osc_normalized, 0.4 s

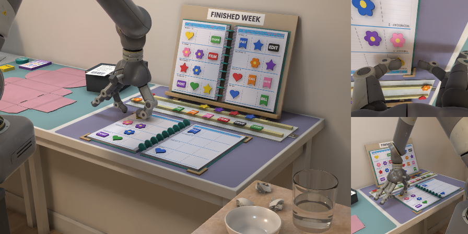R 528 -217 15, 4 8 -100, 39 92 9, 37, tips 0 -31 156, 30 122 159, 0 30 160, -30 125 157. Base. Camera -916 -667 589, 91 20 -36, 21 -98 -2

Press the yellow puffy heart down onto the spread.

[0.005, 0.001, 0.069, -0.001, 0.002, -0.059, 0.61, 0.000, 0.021, -0.009, 0.000, -0.014, 0.014, 0.000, -0.044, -0.012, 0.000, -0.015, 0.014, 0.000, 0.000, 0.000]
